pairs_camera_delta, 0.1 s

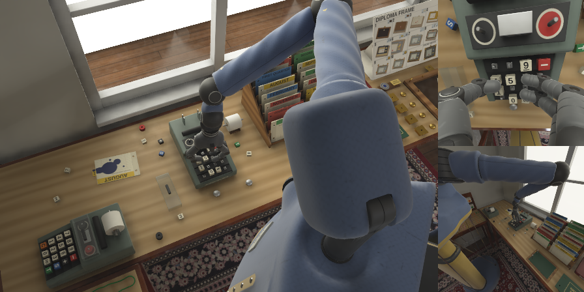R -50 50 1485, -10 56 82, 96 -17 24, 35, tips 0 -30 158, 15 27 161, -15 28 160. Base. Camera 1357, 3 -54 -84

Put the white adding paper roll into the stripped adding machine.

position x=+3 y=-10 z=-11 thumb thumb_x=+0 thumb_y=+0 thumb_z=+0 index index_x=+0 index_y=+1 index_z=+0 middle middle_x=+0 middle_y=+0 middle_z=+0 | base forward=+0 left=+0 turn_left=+0.0
